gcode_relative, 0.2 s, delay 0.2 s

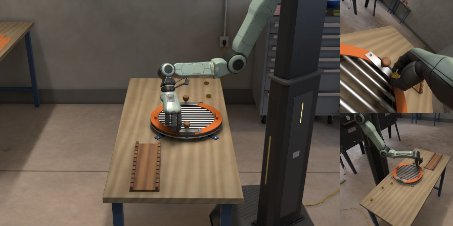R 112 526 68, 0 0 -100, -90 43 0, 21, tips 20 37 149, 31 77 150, 8 78 150, -13 49 80. Base. Camera -1507 1653 1140, 74 -50 -45, -56 -83 0

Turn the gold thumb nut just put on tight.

G91 G1 X0.4 Y0.4 Z0.5 A0.4 B-0.2 C-3.5 S3.4
M100 (thumb) 0.0 0.4 -0.7
M100 (index) 0.0 -1.4 -0.4
M100 (ring) 0.0 0.1 -1.5
